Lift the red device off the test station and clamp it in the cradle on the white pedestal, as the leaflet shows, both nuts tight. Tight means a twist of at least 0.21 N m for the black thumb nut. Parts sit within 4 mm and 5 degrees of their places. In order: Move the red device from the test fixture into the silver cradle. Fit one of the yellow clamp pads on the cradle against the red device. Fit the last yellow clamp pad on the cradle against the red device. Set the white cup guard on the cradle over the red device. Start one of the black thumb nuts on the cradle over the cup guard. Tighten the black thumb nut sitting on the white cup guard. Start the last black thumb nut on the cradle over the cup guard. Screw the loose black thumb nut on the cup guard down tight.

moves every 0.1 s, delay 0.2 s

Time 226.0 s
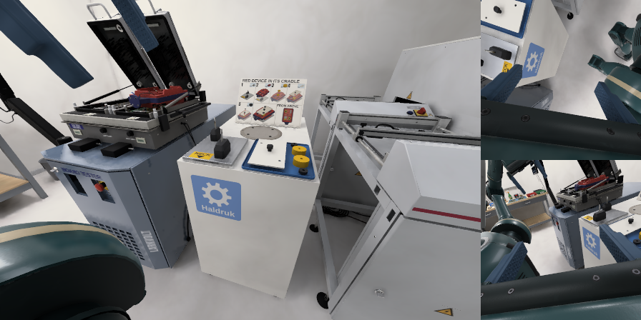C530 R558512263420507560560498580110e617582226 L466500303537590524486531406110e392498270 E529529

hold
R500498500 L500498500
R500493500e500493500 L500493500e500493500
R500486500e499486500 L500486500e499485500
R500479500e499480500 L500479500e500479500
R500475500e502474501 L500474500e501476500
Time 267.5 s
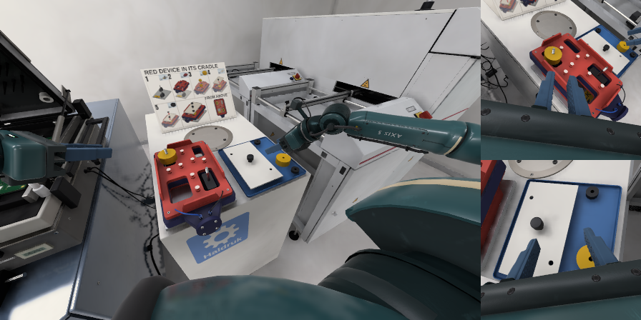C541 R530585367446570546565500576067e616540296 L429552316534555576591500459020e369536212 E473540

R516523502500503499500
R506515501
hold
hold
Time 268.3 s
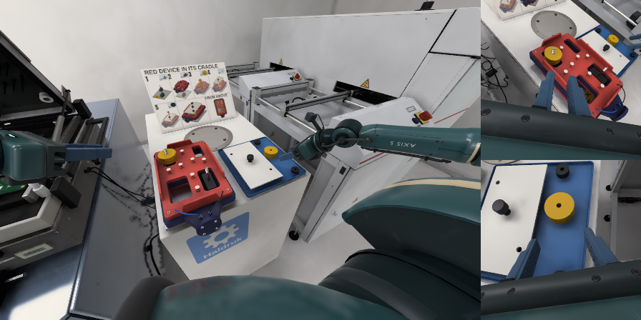C541 R542594370450571550571500571067e619537289 L429552316534555576591500460020e369536212 E473540

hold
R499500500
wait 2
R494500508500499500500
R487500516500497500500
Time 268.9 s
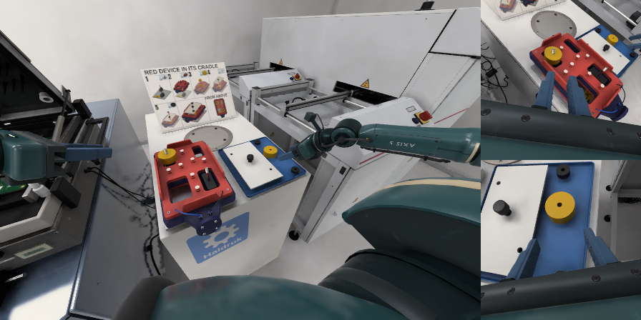C541 R541594370450571550571500571067e619537289 L429552316534555576591500460020e369536212 E473540

R480501523500496500500
R478501526500495500500
R481500523500495500500
R487500517500497500500
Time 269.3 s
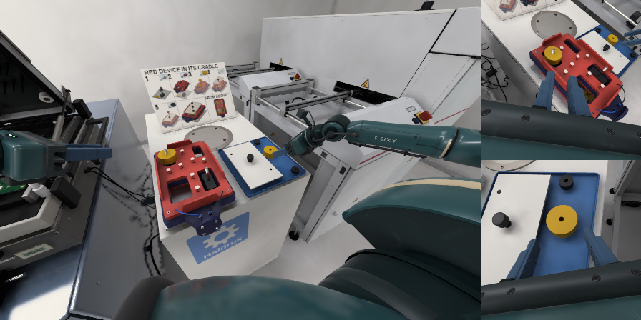C541 R534595378447571547567500574067e614543299 L429552316534555576591500460020e369536212 E473540

R493500508 L500500500
hold
hold
hold
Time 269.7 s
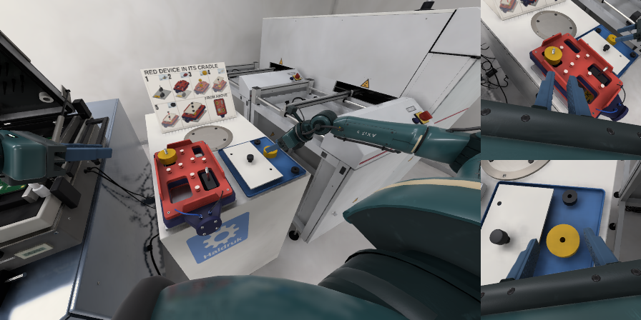C541 R530595383446571546565500576067e611546303 L429552316534555576591500460020e369536212 E473540

R500500501
hold
R499503501
R498509503
R496513505e496502506
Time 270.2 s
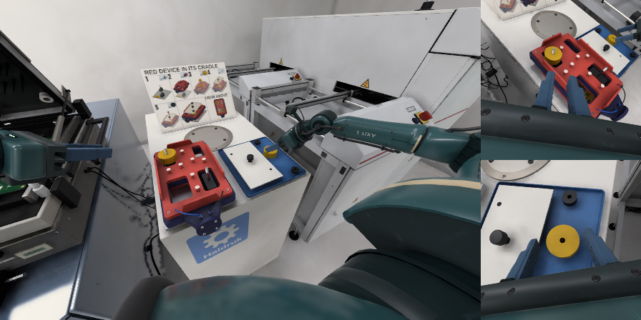C541 R530595383446571546565500576067e611546304 L429552317534555576591500460020e369536213 E473540

R495513505e495503506
R496509503e496502505
hold
hold
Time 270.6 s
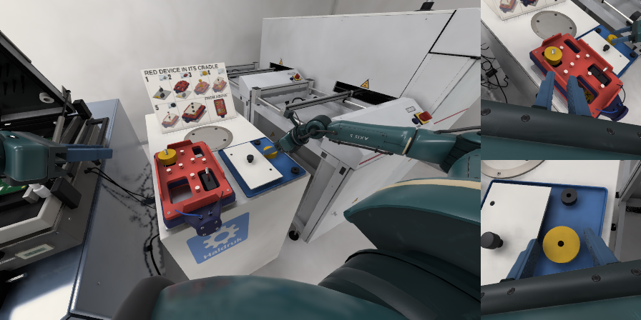C541 R528600385446571546565500576067e609548306 L429553316534555576591500460020e369536212 E473540

R501500500
hold
R500500500500500500460
R500500500500500500460
R500500500500499500460
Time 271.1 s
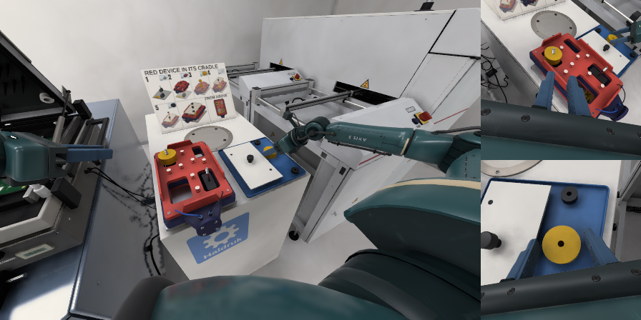C541 R529601385446571546565500576064e609548306 L429553316534555576591500460020e369536212 E473540

R500500500500499500460
R500500500500500500490
R500500500500500500490
R500500500500500500490
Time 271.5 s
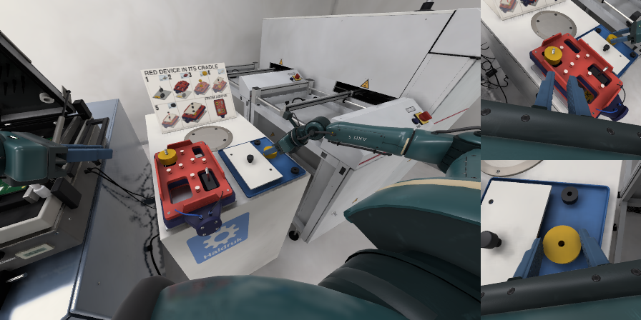C541 R529601385446571546564500577053e609548306 L429553316534555576591500460020e369536212 E473540

hold
R500493500
R499479499
R494465495
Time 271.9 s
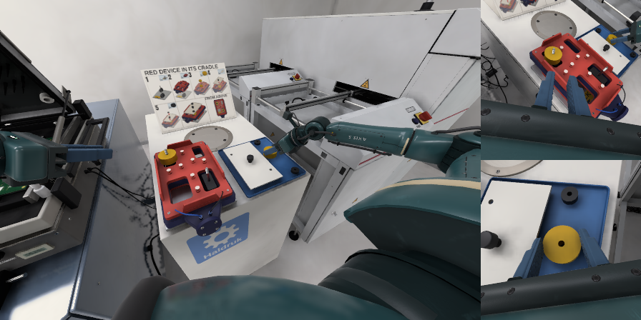C541 R529600385446571545564500577053e609548306 L429553316534555576591500460020e369536212 E473540

R485459487500498500500
R477463479500497500500
R470471472500496500500
R466477468500495500500
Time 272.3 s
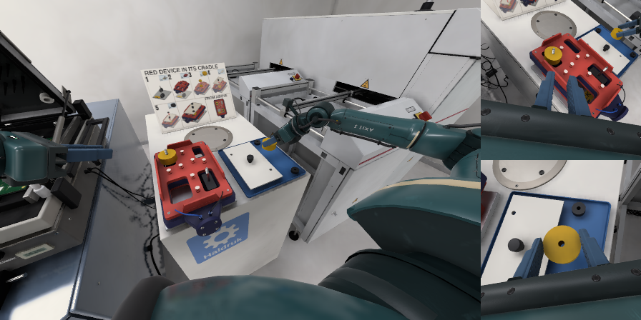C541 R523585379445571544563500578053e610545305 L429553317534555576591500460020e369536212 E473540

R464479467500495500500
R464479467500495500500
R464479467500495501500
R464480467500495501500e484500517
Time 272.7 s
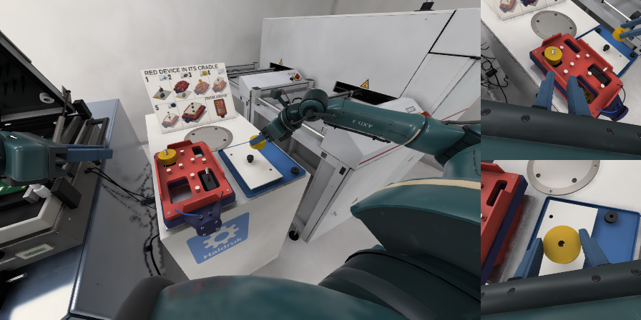C541 R509575366442571541557499582053e607546309 L429553316534555576591500460020e369536212 E473540

R464480466500495500500e480498520
R464482466500494500500e478498521
R464486465499493500500
R463490464499492500500
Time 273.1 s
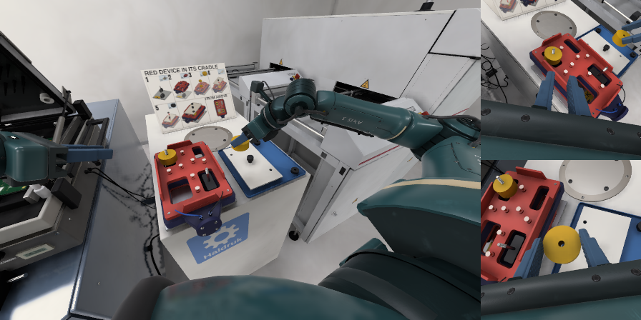C541 R494567351439571536551499586053e599546317 L429553316534555576591500460020e369536212 E473540

R462494464500491500500
R465498467500491501500
R473502474500493501500
R483506483500495500500
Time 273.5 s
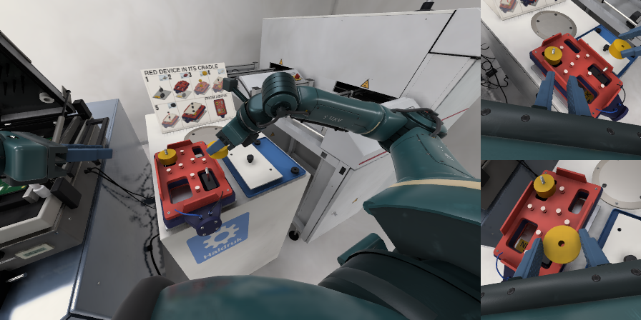C541 R478564336435571528540500592053e586546326 L429553317534555576591500460020e369536212 E473540

R492510492
R498510497
R500506500
hold
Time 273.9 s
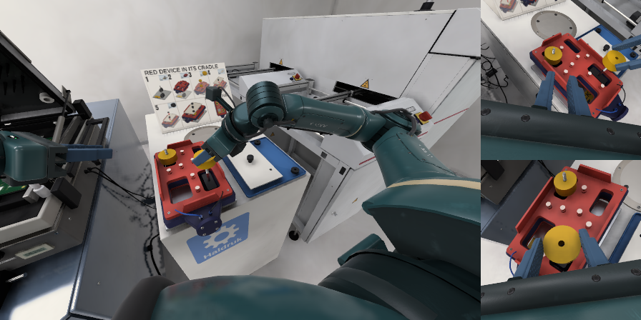C541 R473568332434571526536500593053e582548328 L429553316534555576591500460020e369536212 E473540

hold
hold
R500504499
R500508499
R501509499e503500498
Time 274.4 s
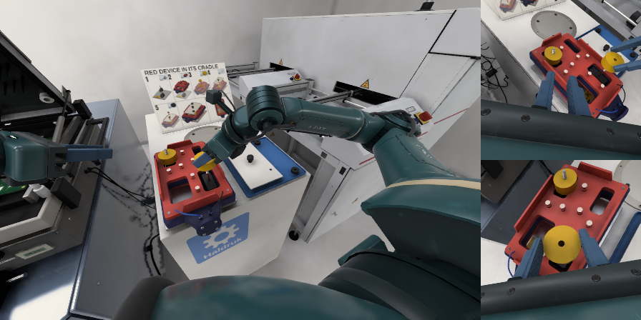C541 R473568332434571526536500593053e582549328 L429553316534555576591500460020e369536212 E473540

R501507500
R500509500
R500513500
R500509500
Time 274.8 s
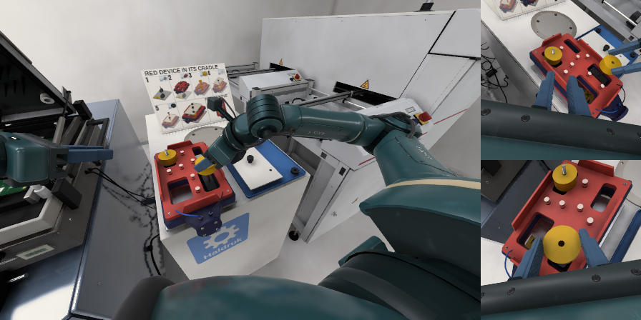C541 R474573332434571526536500593053e583550328 L429553316534555576591500460020e369536212 E473540

hold
hold
R500501500
R500503500
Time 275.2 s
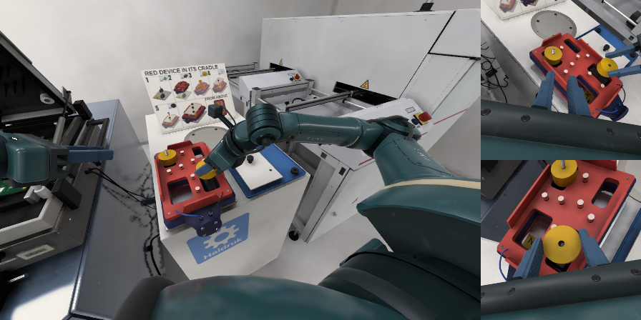C541 R474576332434571526536500593053e583551327 L429553316534555576591500460020e369536212 E473540

R500506500
R500508500
R500511500
R500513500
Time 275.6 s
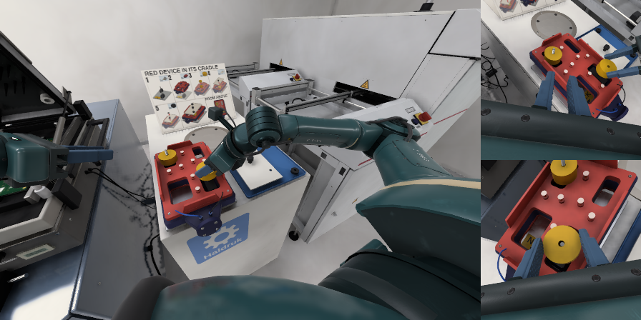C541 R473578332434571526536500593053e583552327 L429553316534555576591500460020e369536212 E473540

R500512500
R500509500
R501506500
hold
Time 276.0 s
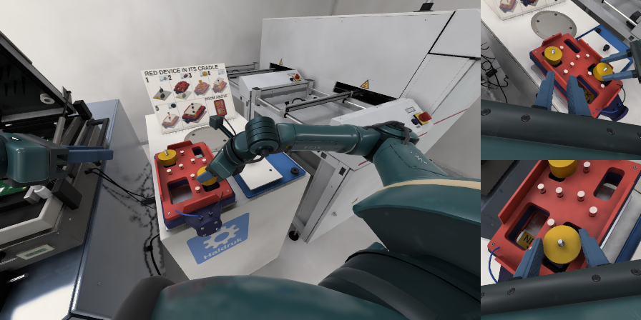C541 R473583332434571526536500593053e584555326 L429553316534555576591500460020e369536212 E473540

hold
hold
R500501500500500500510
hold
hold
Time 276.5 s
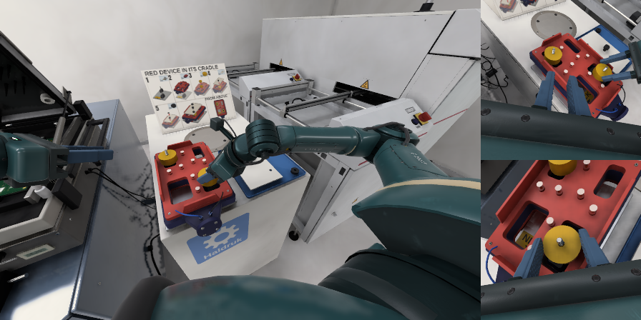C541 R474583332434571526536500593054e584555326 L429553317534555576591500460020e369536212 E473540

hold
R502493499
R507481497
R516472501500501500500
